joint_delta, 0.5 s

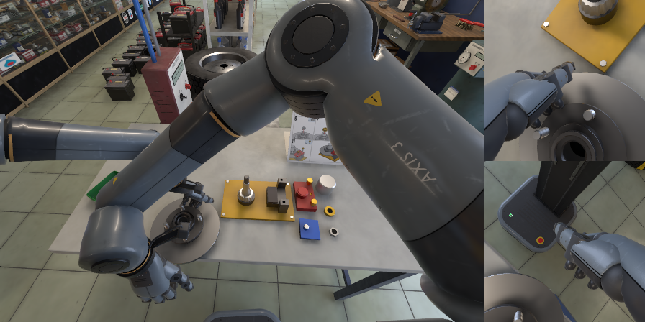R joints 119 4 -103 97 -67 52 100, 273 161 973, 60 5 -80, -80 -4 -60, 0, tips 67 95 79, 27 81 105, 6 85 111, -16 79 106. L joints 86 67 -107 109 -94 53 -139, 414 149 917, -49 18 -85, -81 28 52, 0, tips 67 -95 79, 27 -81 104, 6 -88 110, -16 -79 106. Torso joints 727. Head -2 49. Camera 132 -4 1479, 66 -2 -75, -4 -100 0

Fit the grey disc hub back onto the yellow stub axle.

R502498501500500500502500t500500500i499500500m500501501r500499500 L498526489543483503518500i499500500m500514499r500500500
